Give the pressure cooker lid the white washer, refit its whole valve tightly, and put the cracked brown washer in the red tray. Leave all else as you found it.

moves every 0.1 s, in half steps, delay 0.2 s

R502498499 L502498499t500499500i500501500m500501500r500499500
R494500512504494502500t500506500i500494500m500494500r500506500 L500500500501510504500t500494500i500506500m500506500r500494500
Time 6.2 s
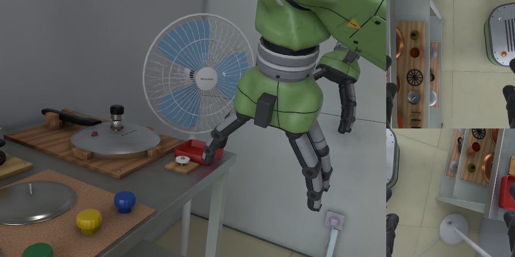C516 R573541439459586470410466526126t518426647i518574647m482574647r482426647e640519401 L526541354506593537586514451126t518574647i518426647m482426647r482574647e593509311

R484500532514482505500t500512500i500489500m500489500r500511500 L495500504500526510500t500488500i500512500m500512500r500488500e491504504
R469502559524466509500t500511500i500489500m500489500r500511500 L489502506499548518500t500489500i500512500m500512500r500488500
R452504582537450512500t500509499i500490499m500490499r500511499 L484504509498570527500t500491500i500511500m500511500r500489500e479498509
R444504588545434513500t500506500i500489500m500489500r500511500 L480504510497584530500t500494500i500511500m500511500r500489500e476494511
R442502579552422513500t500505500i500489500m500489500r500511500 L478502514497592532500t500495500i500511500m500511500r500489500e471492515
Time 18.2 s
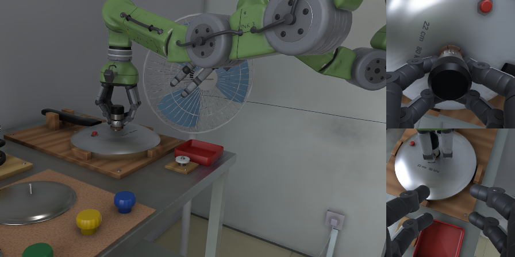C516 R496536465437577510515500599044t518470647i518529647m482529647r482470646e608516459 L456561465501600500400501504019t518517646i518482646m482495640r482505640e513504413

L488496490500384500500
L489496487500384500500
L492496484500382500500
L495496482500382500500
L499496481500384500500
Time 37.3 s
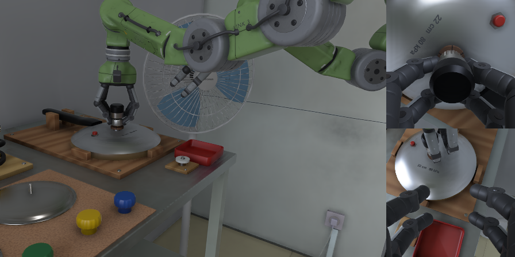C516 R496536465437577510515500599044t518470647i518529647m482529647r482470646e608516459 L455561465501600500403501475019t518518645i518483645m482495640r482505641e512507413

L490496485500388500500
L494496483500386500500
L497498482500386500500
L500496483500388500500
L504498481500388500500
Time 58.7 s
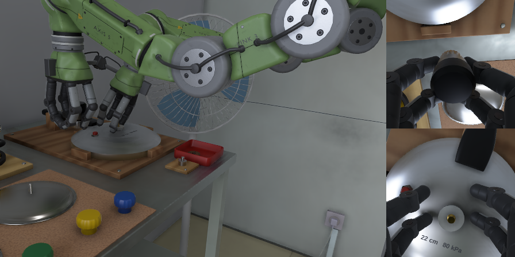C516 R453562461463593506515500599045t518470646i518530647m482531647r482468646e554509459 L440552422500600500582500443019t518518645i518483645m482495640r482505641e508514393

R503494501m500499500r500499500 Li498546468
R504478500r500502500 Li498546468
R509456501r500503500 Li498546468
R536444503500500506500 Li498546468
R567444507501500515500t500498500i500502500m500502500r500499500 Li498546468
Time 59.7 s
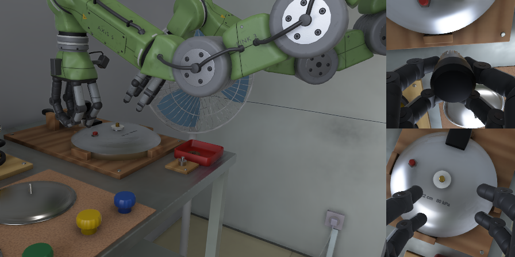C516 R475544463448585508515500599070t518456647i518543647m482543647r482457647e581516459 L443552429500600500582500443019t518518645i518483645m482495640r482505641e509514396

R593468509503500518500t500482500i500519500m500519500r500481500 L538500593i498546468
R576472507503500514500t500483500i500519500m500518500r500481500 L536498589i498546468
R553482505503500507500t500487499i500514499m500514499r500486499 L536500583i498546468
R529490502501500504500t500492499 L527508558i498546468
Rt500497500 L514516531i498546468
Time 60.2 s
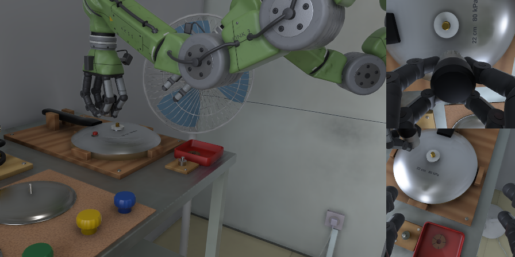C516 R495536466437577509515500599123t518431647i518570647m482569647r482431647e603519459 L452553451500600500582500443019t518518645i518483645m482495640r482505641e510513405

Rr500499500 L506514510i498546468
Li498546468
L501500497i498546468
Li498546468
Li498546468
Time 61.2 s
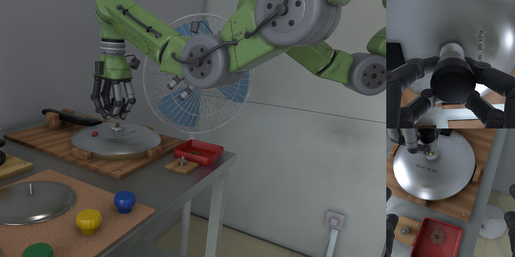C516 R497536466437577510515500599126t518426646i518574646m482574646r482426646e607519459 L454557457500600500582500443019t518518645i518483645m482495640r482505641e511513409

L501510497i498546468
L502510499i498546468
L504506499i498546468
Li498546468
Li498546468
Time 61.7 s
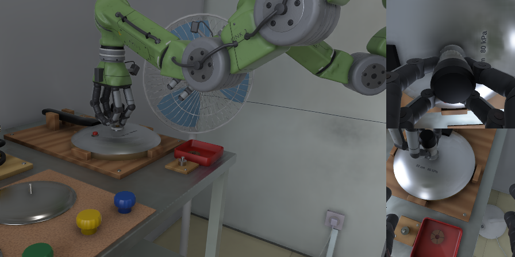C516 R497536466437577510515500599126t518426646i518574646m482574646r482426646e607519459 L454561457500600500582500443019t518518645i518483645m482495640r482505641e512514409

Li498546468
Li498546468m500530479
Li498546468
Li498546468r500470478
L501496497i498546468
Li498546468
Li498546468
Li498546468
Li498546468
L502496499500504500500i498546468
L500496500500514500500i498546468
L498496501500530500500i498546468
L497496503500548500500i498546468
L497496508502568499500i498546468
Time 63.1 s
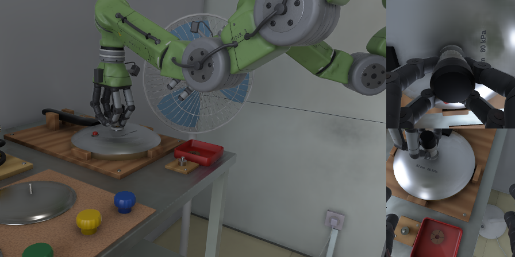C516 R497536466437577510515500599126t518426646i518574646m482574646r482426646e607519459 L454561457500600500578500438019t518518645i518483645m482495640r482505641e512514409

L496496512502590499500i498546468
L497496514500606500500i498546468
L499496515500612500500i498546468
L502496516500612500500i498546468
L506496515502612499500i498546469
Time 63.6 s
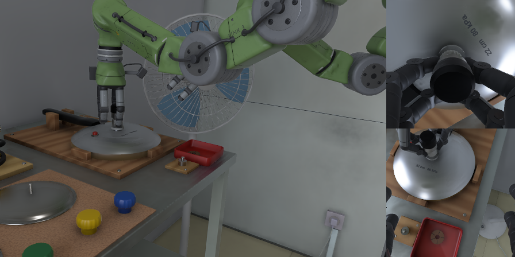C516 R497536466437577510515500599126t518426646i518574646m482574646r482426646e607519459 L452561460500600500524500403019t518518645i518483645m482495640r482505641e510512411

L509496514502612499500i498545469
L513496512500612500500i498545469r500470479
L514496509501612502500i498545468
L517496506500612500500i498545469
L519496504500612500500t500468483i498545469
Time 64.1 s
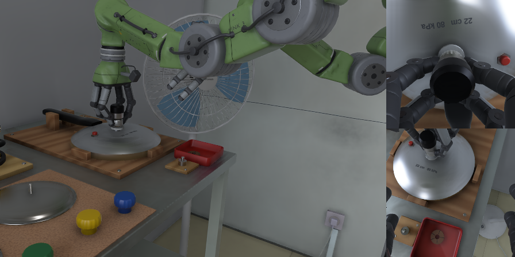C516 R497536466437577510515500599126t518426646i518574646m482574646r482426646e607519459 L454561464500600500423500436019t518518645i518483645m482495640r482505641e511509413

L520496501500612500500i498545469
L518496497500614500500i498545469
L519496493500614500500i498545469
L518498491500612500500i498545469m500529479
L515498488500612500500i498545470m500529480
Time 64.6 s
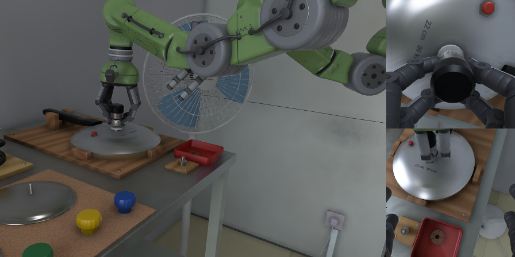C516 R497536466437577510515500599126t518426646i518574646m482574646r482426646e607519459 L458561465500600500406500533019t518518645i518483645m482495640r482505641e514508412

L511496485500612500500i498545470r500471480
L509496484500612500500i498545470
L506496483500612500500i498544470
L502498482500614500500i498544470
L499498481500612500500i498544470
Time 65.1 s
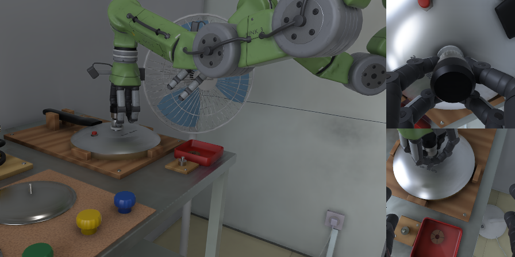C516 R497536466437577510515500599126t518426646i518574646m482574646r482426646e607519459 L461561462500600500479500598019t518518645i518483645m482495640r482505641e517508408

L495496482499612503500t500469483i498544470
L494496485499606503500i498544470
L493496488500588500500i498544470
L495496491500562500500t500480491i499530485m500518489r500481489
Lt500496499i500506499m500504499r500496499
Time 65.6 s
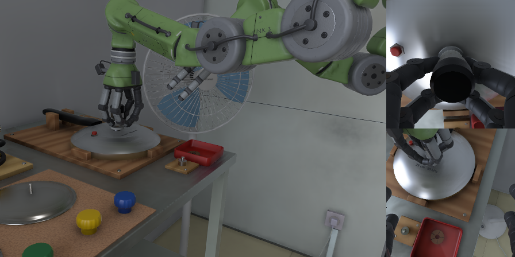C516 R497536466437577510515500599126t518426646i518574646m482574646r482426646e607519459 L460561458500600500564500577019t518518645i518483645m482495640r482505641e518505406

L503498501t500501500i500499500m500499500r500501500
L504498500500498500500t500501500i500499500m500499500
Lt500502499i500499499m500499499r500501499
Lt500502500i500499500m500499500r500502500
Lt500506500i500495500m500489502r500511502
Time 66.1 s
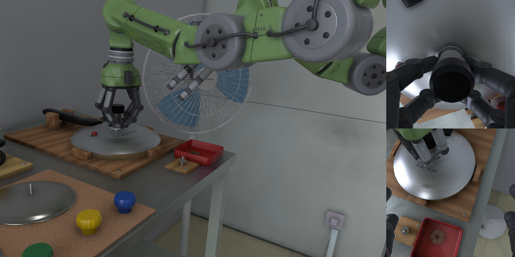C516 R497536466437577510515500599126t518426646i518574646m482574646r482426646e607519459 L459561457500600500582500557025t518520646i518480646m482493641r482507642e517504406

Lt500505501i500493500m500486504r500514504
Lm500485504r500514504
Li500498501m500490503r500510503
Re498502501 L505498502500470500500m500494502r500506502e501488502
L509498507500424500500m500496501r500504501
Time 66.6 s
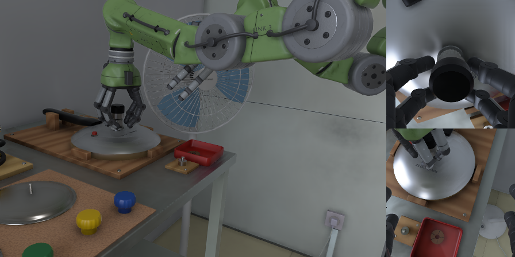C516 R497536466437577510515500599126t518426646i518574646m482574646r482426646e607519459 L459561457500600500582500557036t518526646i518474646m482481645r482519645e517504406

L511498513500392500500
Re503494501 L510498515500382500500
L505498518501380502500
L502498516500382500500
L498498516500382500500
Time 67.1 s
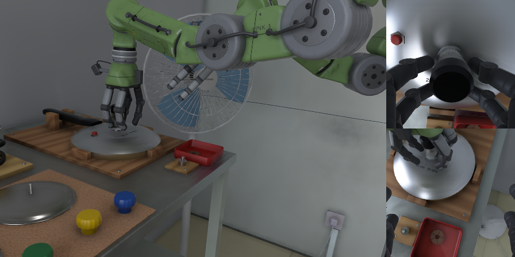C516 R497536466437577510515500599126t518426646i518574646m482574646r482426646e607519459 L461561459500600500528500596037t518526646i518474647m482474646r482526647e517505407

L495498515500382500500
L492498512500382500500
L488498509500382500500
L485498506500380500500
L484498504501380502500
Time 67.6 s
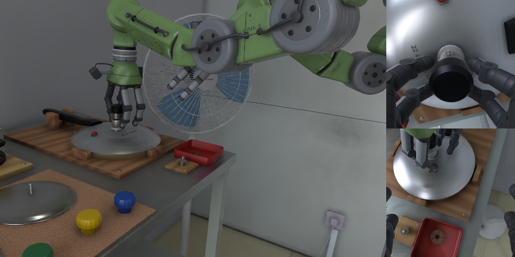C516 R497536466437577510515500599126t518426646i518574646m482574646r482426646e607518459 L460560464500600500428500570037t518526646i518474647m482474646r482526647e515507411

L483496500501382502500
L483498496500382500500
L486498492500382500500
L489498489500382500500
L491496486500382500500
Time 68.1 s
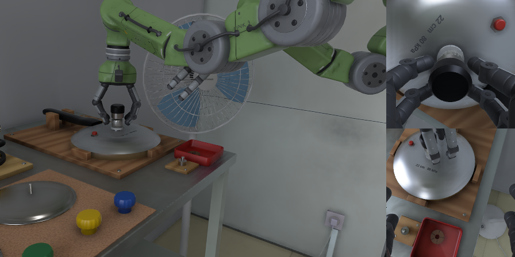C516 R497536466437577510515500599126t518426646i518574646m482574646r482426646e607518459 L455560465500600500405500469037t518526646i518474647m482474646r482526647e512507413

L492498484500382500500
L495498481500380500500
L498498479500380500500
L504498481500382500500
L506498483500382500500
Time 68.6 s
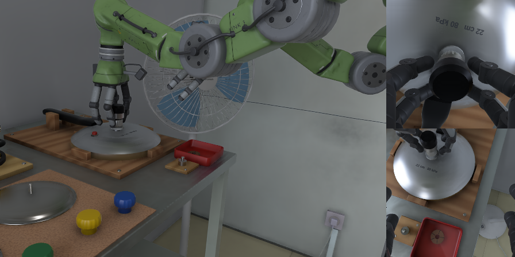C516 R497536466437577510515500599126t518426646i518574646m482574646r482426646e607518459 L452560461500600500493500400037t518526646i518474647m482474646r482526647e510510411

L509498484500392500500
L510498488500410500500i500501500
L510500492500436500500t500494500i500507500m500506500r500494500
L507500495500466500500t500489500i500512500m500511500r500489500
Lt500499500i500503499m500502500r500498500
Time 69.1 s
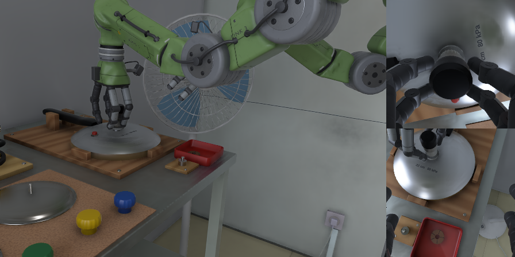C516 R497536466437577510515500599126t518426646i518574646m482574646r482426646e607518459 L454560457500600500577500436036t518526646i518474647m482474646r482526647e512514409

L502498499500502500500t500490497i500516494m500515495r500485495
L498498501500524500500t500478489i500535481m500531483r500468483
L495498504500552500500t500466480i500548467m500544469r500455469
L494496507500580500500m500533476r500467476
L494496511500600500500t500465479i500547467m500532478r500468477
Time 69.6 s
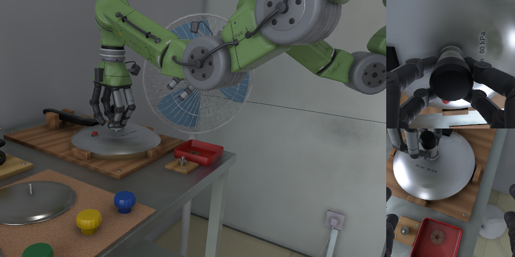C516 R497536466437577510515500599126t518426646i518574646m482574646r482426646e607518459 L454560457500600500575500434020t519518646i518482646m482494640r482505640e512513409

L495496515500610500500t500466480m500531479r500469478
L498496516501614502500
L502496516502614499500m500531478r500468477
L506496515500614500500
L510496515500614500500
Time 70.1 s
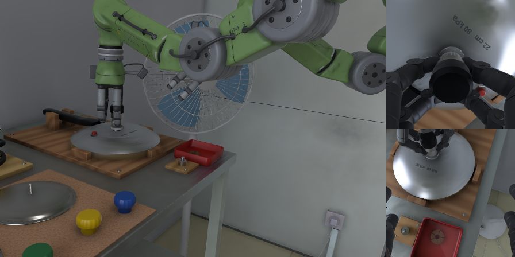C516 R497536466437577510515500599126t518426646i518574646m482574646r482426646e607518459 L452560461500600500491500400019t519517645i518482645m482495640r482505640e510510411

L513498512500614500500t499467481i500547468m500531479r500469478
L514496509500612500500
L515496507500612500500
L519496504500614500500t500468482i500546469m500530479
L520496501500614500500i500546470m500529479r500470479
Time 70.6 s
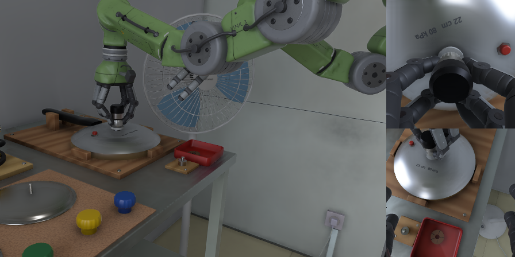C516 R497536466437577510515500599126t518426646i518574646m482574646r482426646e608518459 L454560464500600500415500447019t518517645i518482645m482495641r482505641e511508413

L520496497500614500500
L519496493500614500500
L517496489500612500500t500469483i500545471m500528481
L515496488500612500500
L513496484500614500500i500544472r500471480
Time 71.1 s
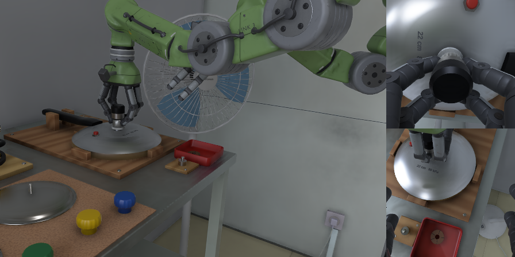C516 R497536466437577510515500599126t518426646i518574646m482574646r482426646e608518459 L459560464500600500417500555019t518517645i518483646m482496641r482505641e515508411

L510496481500614500500
L507496480500612500500i500543472
L503498480500612500500t500469483m500527482r500472481
L501498480500614500500i500542473
L499496481500614500500
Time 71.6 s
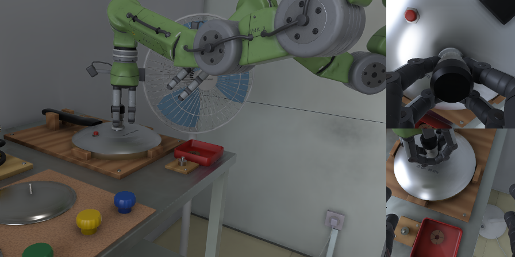C516 R497536466437577510515500599126t518426646i518574646m482574646r482426646e608518459 L461561461500600500504500600019t518518645i518483646m482495641r482505641e517506408

L495496482500602500500
L495498487500582500500t500471485i500541475m500525483r500474483
L498496490501552502500t500485494i500522491m500513493r500486493
L502496493501520502500t500501500i500501500m500501500r500499500
L505498496500500500500i500499500m500499500r500501500
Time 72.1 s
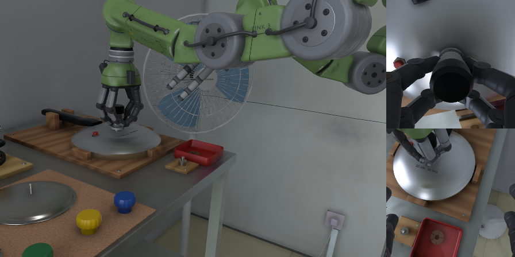C516 R497536466437577510515500599126t518426646i518574646m482574646r482426646e608518459 L459561458501600500577500564019t519518645i518483646m482495641r482505641e517504406

L503498497t500501500m500499500r500501500
Lt500501499i500499499m500499499r500501499
Lt500503500i500499500m500498500r500502500
Lt500507500i500494499m500487502r500513502
Lt500507501i500494500m500485504r500515504
